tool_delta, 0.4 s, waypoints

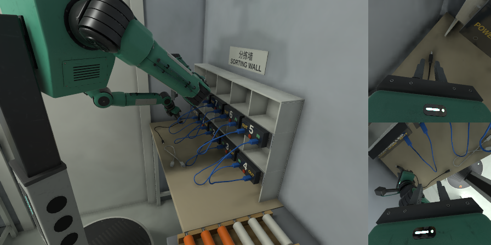R -59 351 1131, -1 100 0, -9 0 -100, 38. L -37 559 1295, 39 83 41, 72 0 -69, 26. Base. Camera 605, 0 42 91, 100 -1 0

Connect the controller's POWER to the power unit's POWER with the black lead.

R500500500 L499502539501500498500 B500500500
